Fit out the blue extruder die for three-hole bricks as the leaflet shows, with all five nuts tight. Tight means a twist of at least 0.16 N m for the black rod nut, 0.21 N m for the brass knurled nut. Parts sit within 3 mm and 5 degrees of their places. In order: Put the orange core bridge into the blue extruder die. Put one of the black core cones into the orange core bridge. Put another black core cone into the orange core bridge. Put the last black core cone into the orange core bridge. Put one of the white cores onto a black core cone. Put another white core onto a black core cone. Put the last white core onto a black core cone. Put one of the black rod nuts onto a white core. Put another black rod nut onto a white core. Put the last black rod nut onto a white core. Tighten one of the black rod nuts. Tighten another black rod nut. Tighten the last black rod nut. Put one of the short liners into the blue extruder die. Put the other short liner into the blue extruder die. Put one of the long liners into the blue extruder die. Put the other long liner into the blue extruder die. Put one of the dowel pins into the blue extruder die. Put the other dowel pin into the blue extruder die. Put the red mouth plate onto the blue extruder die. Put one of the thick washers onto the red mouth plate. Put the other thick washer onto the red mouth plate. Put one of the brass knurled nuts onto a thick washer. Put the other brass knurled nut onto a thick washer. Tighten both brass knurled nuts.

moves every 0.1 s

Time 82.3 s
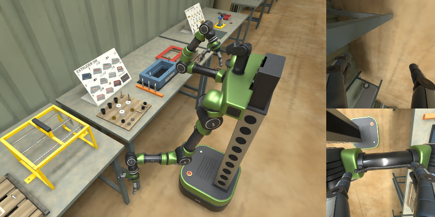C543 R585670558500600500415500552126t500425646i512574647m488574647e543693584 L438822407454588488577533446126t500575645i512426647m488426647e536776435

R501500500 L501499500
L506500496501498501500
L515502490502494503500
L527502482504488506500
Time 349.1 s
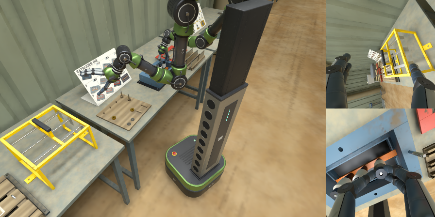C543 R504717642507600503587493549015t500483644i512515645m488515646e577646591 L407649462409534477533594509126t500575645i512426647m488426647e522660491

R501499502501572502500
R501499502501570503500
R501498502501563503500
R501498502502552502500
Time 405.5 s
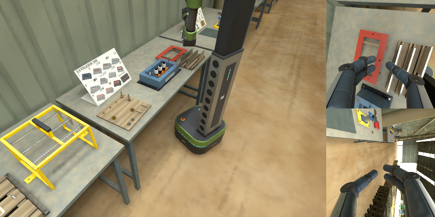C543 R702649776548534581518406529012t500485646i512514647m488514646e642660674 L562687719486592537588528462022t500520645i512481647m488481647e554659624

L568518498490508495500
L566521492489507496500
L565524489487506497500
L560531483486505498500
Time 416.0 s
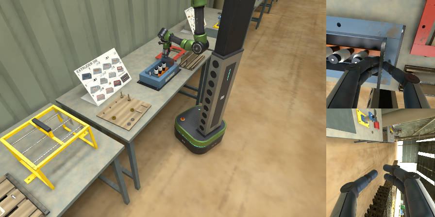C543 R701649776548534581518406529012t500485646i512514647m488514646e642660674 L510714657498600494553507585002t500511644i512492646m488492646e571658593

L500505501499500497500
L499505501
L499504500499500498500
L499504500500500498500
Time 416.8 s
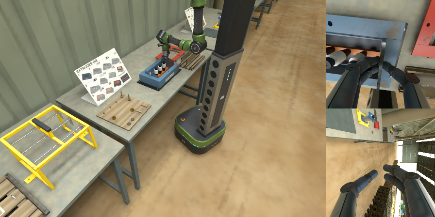C543 R701648776548534581518406529012t500485646i512514647m488514646e642660674 L510718658502600491553506585002t500511644i512492646m488492646e568658596

L500505499
L500505499
L501505499
L501505500
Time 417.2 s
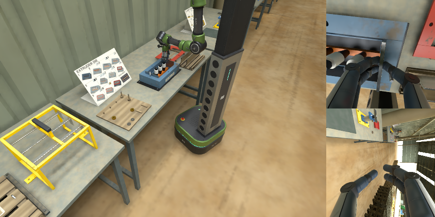C543 R701649776548534581518406529012t500485646i512514647m488514646e642660674 L510721658503600491553506585002t500511644i512492646m488492646e567659596

L501505500499500500500
L500505499499500501500
L500505499
L501505499499500501500
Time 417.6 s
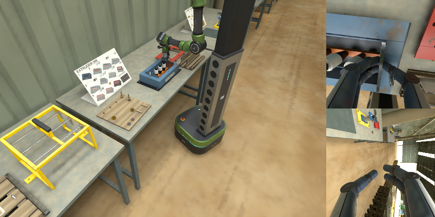C543 R701649776548534581518406529012t500485646i512514647m488514646e642660674 L510723658502600490553507585002t500511644i512492646m488492646e567659596

L501504499
hold
L500498499
L500498499500500499500
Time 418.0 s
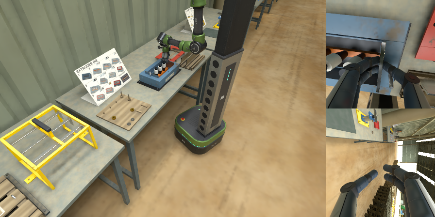C543 R702649776548534581518406529012t500485646i512514647m488514646e642660674 L510724659501599490553508584002t500511644i512492646m488492646e567659596

hold
hold
hold
hold
L501500499t500483492i500514493m500517491
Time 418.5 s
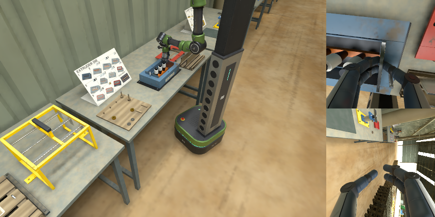C543 R702649776548534581518406529012t500485646i512514647m488514646e642660674 L510724659501599490553508584002t500511644i512492646m488492646e567659596

Lt500494498i500505499m500506498
Lt500501500i500499500m500499500
Lt500502500i500498500m500498500
Lt500502499i500498499m500498499
Lt500501500
L500498499t500501500
L500487499
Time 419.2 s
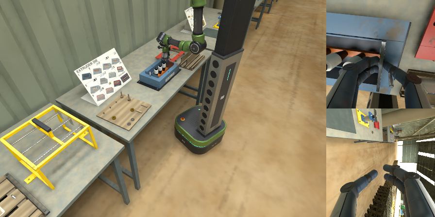C543 R702649776548534581518406529012t500485646i512514647m488514646e642660674 L510723658502599490553508584008t500514644i512489646m488489646e567659596

L501475500501501500500
L507463504503507502500i500498500m500498500
L515459511505515503500i500498501
L526466521507524505500t500500501i500498501m500498501
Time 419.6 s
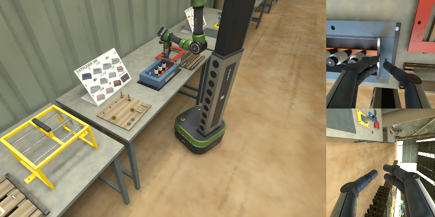C543 R702649776548534581518406529012t500485646i512514647m488514646e642660674 L513712661498600494561506579010t500514644i512488646m488487646e568658594

L536477529509529505500t500501501i500498501
L543488534510532506500
L545493536510533506500
L545496538511534506500
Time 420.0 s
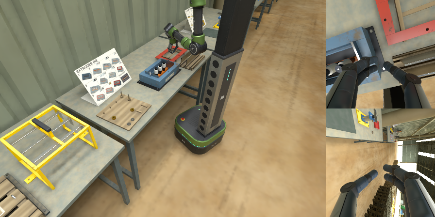C543 R702649776548534581518406529012t500485646i512514647m488514646e642660674 L527707673491599506585505552011t500515645i512486647m488486647e566658589

L545498538510535506500
L546500540507535504500
L547500541502535503500
L548501542497535502500
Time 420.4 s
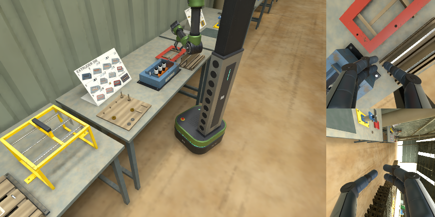C543 R702648776548534581518406529012t500485646i512514647m488514646e642660674 L542707686490598516599508514011t500515645i512486647m488486647e559659591

L548502543493535502500
L548504544491535502500
L548505544491535502500
L544509540491533502500
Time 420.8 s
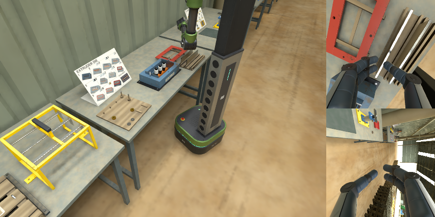C543 R702649776548534581518406530012t500485646i512514647m488514646e642660674 L559709701492599510596511473011t500515645i512486647m488486647e553660611

L538513533492529501500
L526518521494523501500
L513520510496517500500
L504516502
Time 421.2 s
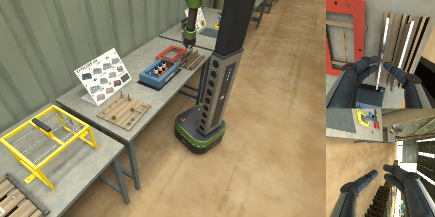C543 R702649777548534581518406530012t500485646i512514647m488514646e642660674 L567715708492600505585509449011t500515645i512486647m488486647e554658627

hold
L500503498500501500500
hold
hold
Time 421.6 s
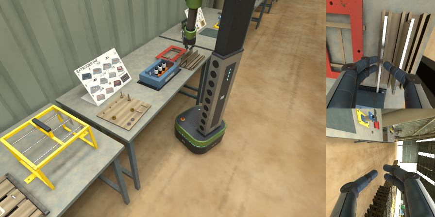C543 R702649776548534581518406529012t500485646i512514647m488514646e642660674 L567716708493600505584509447011t500515645i512486647m488486647e554658628

hold
L496506494t500505500i500495500m500495500
L493513489500501500500
L491521486
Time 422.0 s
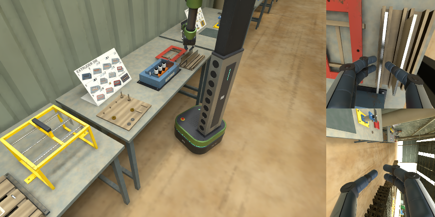C543 R702649777548534581518406529012t500485646i512514647m488514646e642660674 L566719706493600505584509446019t500519645i512482647m488483647e554658627

L492524488t500502500
L495524491
L497520495
L499513497
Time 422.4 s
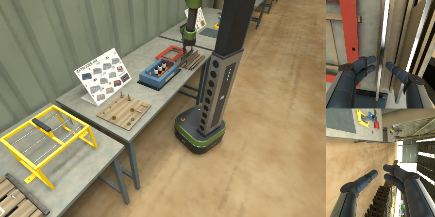C543 R702649776548534581518406529012t500485646i512514647m488514646e642660674 L564727703493600505584509446022t500520645i512481647m488481647e553658625

hold
L500502499
hold
hold
hold
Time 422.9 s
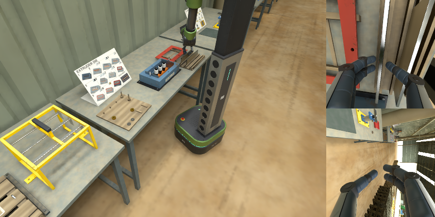C543 R702649776548534581518406529012t500485646i512514647m488514646e642660674 L564728703493600505584509446022t500520645i512481647m488481647e553658625

Lt500495500i500505500m500506500
hold
Lt500495500i500505500m500506500
Lt500495500i500506500m500506500
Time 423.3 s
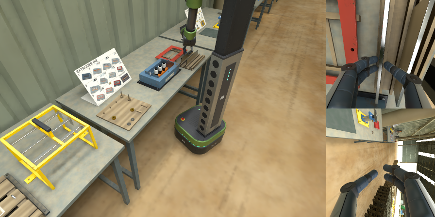C543 R702649776548534581518406529012t500485646i512514647m488514646e642660674 L564728704493600505584509446012t500515645i512486647m488487647e553658625

Lt500495500i500505500m500506500
Lt500495500i500506500m500506500
Lt500499500i500506500m500501499
Lt500495498i500504498m500505498
Lt500485493i500511495m500513494
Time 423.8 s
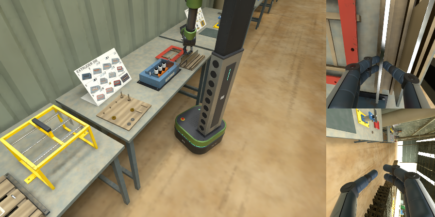C543 R702649776548534581518406529012t500485646i512514647m488514646e642660674 L564728704493600505584509446004t500512646i512491647m488491647e553658625

Lt500476487i500517491m500519491
Lt500475485i500519489m500521489
Li500520490m500522489
Lt500476487i500520490
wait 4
L500498498
hold
hold
L500486498499501500500
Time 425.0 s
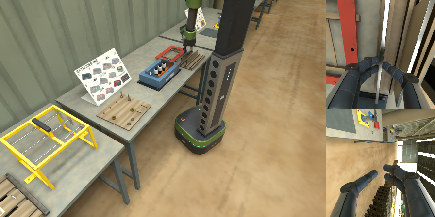C543 R702649777548534581518406530012t500485646i512514647m488514646e642660674 L564728703492600505584509446002t500510645i512491646m488491647e553659625

L500472497500500500500
L500453499505497499500
L498438497509493499500
L488438489510486502500
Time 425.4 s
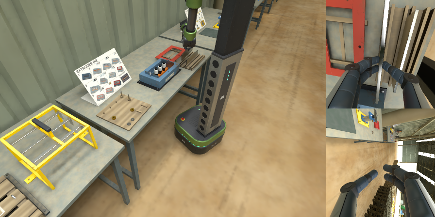C543 R702649777548534581518406530012t500485646i512514647m488514646e642660674 L564716703493599508585510449002t500510645i512491647m488491647e553659621

L476447478508480505500
L466459470505475506500
L461468467503472506500
L460474467501471506500
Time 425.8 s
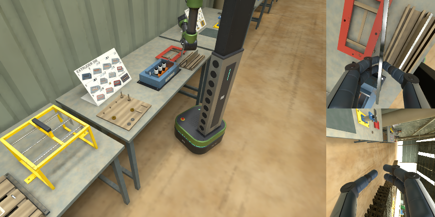C543 R702649776548534581518406529012t500485646i512514647m488514646e642660674 L552701694483598512596519478002t500510645i512491647m488492647e553660609

L461479466500471506500
L463481466499471506500
L465483465499471505500
L467484465499471505500
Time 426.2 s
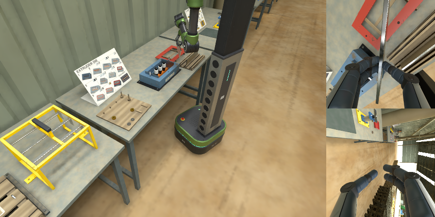C543 R702649776548534581518406529012t500485646i512514647m488514646e642660674 L539695683475597504596524510002t500510645i512491647m488492647e555660599

L469485466498471505500
L471486466498472504500
L473487466498472504500
L475488467498471503500
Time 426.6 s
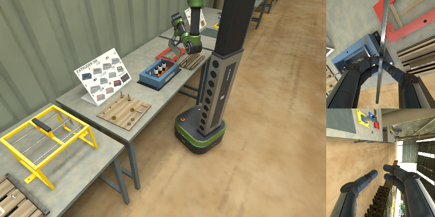C543 R701649776548534581518406529012t500485646i512514647m488514646e642660674 L529692672472596493587529540002t500510645i512491647m488492647e558659592

L477489468498471503500
L479490469497471503500
L481491470497471503500
L482492473498471502500
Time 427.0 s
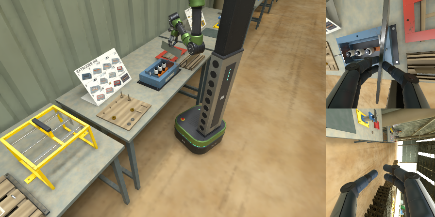C543 R701649776548534581518406529012t500485646i512514647m488514646e642660674 L521689662474595481568532566002t500510645i512491647m488492647e562658589

L483494475498471501500
L484496477498471501500
L484497479498471501500
L484498481499471501500
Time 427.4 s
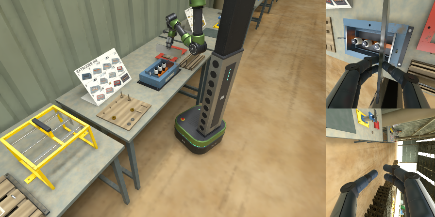C543 R701648776548534581518406529012t500485646i512514647m488514646e642660674 L515689654482594471541534584002t500510645i512491647m488492647e566658589

L485498482499472501500
L485498483500472501500
L485498484500471501500
L485498484501471502500
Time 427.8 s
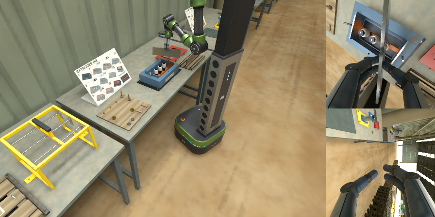C543 R701648776548534581518406529012t500485646i512514647m488514646e642660674 L510690649492594467511534593002t500510645i512491647m488492647e568658590

L485498485502471502500
L485498485502471502500t500477487i500521489
L485499486503472502500
L484499487503472502500
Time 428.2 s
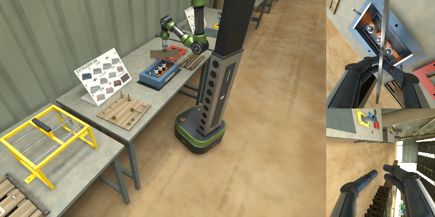C543 R701648776548534581518406529012t500485646i512514647m488514646e642660674 L505690644502595469479531593002t500510645i512491647m488492647e570657592

L483500487503472503500
L482500488504472503500
L481500487505472504500
L480500488506472504500
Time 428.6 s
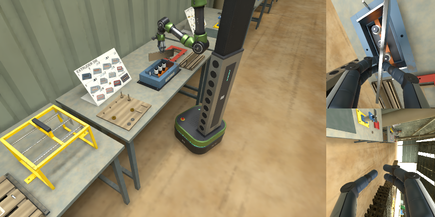C543 R701648776548534581518406529012t500485646i512514647m488514646e642660674 L498692640509597475448525582002t500510645i512491647m488492647e572657594

L478501488506472505500
L475502489507473507500
L473504490508474508500
L473510493508479509500
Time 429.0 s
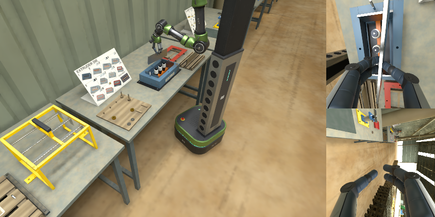C543 R701648776548534581518406529012t500485646i512514647m488514646e642660674 L490694637508599487424515563002t500510645i512491647m488492647e573657596

L475516496507485510500
L483520499505491507500
L492521499503495504500
L498515500
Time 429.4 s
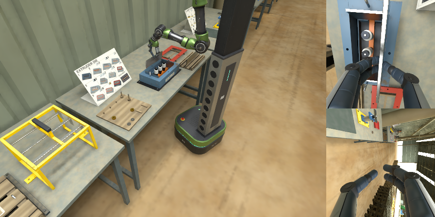C543 R701648776548534581518406529012t500485646i512514647m488514646e642660674 L484702637503600493416506555002t500510645i512491647m488492647e575657597

L501506500501499501500
hold
hold
L501496499
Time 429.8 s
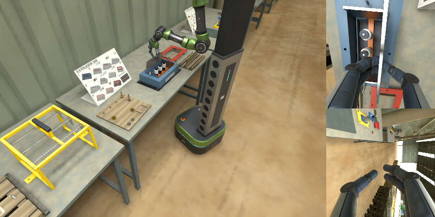C543 R701648776548534581518406529012t500485646i512514647m488514646e642660674 L484703637502600494416505554002t500510645i512491647m488492647e576657597

hold
hold
hold
hold
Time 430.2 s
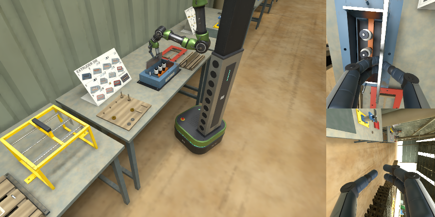C543 R701648776548534581518406529012t500485646i512514647m488514646e642660674 L484703637502600494416505554002t500510645i512491647m488492647e576657597

hold
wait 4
L501497499500500499500
L501498499500501498500
L501499499500501498500
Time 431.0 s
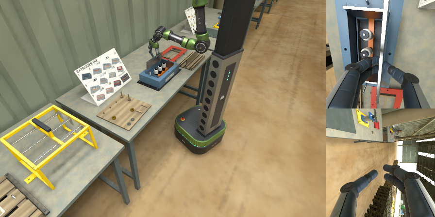C543 R701648776548534581518406529012t500485646i512514647m488514646e642660674 L484704637504600494416507555002t500510645i512491647m488492647e576657597

L501501499
L501502499
L501503500
L501503500500500500500
